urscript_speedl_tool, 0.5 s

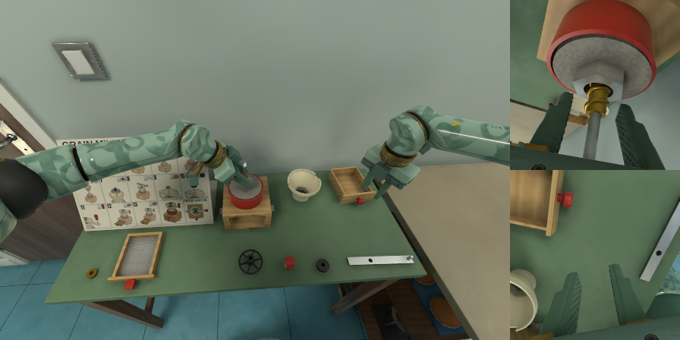R 328 462 353, -1 100 -1, 56 -1 -83, 29. L -28 459 400, 56 81 18, -31 1 95, 44. Base. Camera 1438, 0 73 68, 100 0 0

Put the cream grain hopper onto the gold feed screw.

speedl(in_tool([-0.111, -0.215, 0.062, 0.01, 0.00, -0.09]), a=5) # right
rq_move(186) # right
speedl(in_tool([0.104, 0.001, -0.151, -0.01, 0.00, 0.00]), a=5) # left
rq_move(152) # left
set_base([0.000, 0.000, 0.000])
